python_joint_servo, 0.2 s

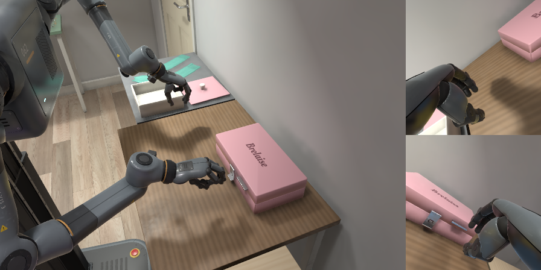R joints -7 29 -48 101 -59 -46 90, 491 -104 120, 51 -1 -86, 86 -2 51, 31, tips 17 23 123, 26 70 125, 6 70 125, -13 41 66. L joints 48 92 -102 124 -1 -40 112, 449 322 145, 0 -1 -100, -99 -17 1, 37, tips 17 -20 124, 26 -73 124, 6 -74 125, -13 -40 66. Torso joints 793. Base. Camera 378 -701 793, 12 77 -63, 98 -19 -5
right.servo_j([-0.117, 0.512, -0.836, 1.768, -1.026, -0.811, 1.571])
right.gripper.move(0.031)
right.move_thumb(0.017, 0.023, 0.123)
right.move_index(0.026, 0.070, 0.125)
right.move_middle(0.006, 0.070, 0.125)
right.move_ring(-0.013, 0.041, 0.066)
left.servo_j([0.842, 1.609, -1.782, 2.162, -0.016, -0.696, 1.958])
left.gripper.move(0.037)
left.move_thumb(0.017, -0.020, 0.124)
left.move_index(0.026, -0.073, 0.124)
left.move_middle(0.006, -0.074, 0.125)
left.move_ring(-0.013, -0.040, 0.066)
torso.move(0.793)
base.move(0.000, 0.000, 0.000)

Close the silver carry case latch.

right.servo_j([-0.166, 0.639, -0.788, 1.956, -0.826, -0.830, 1.434])
right.move_index(0.026, 0.070, 0.124)
right.move_middle(0.006, 0.071, 0.125)
left.servo_j([0.844, 1.609, -1.782, 2.164, -0.013, -0.698, 1.956])
left.move_index(0.025, -0.073, 0.124)
left.move_middle(0.006, -0.073, 0.125)
left.move_ring(-0.013, -0.041, 0.066)
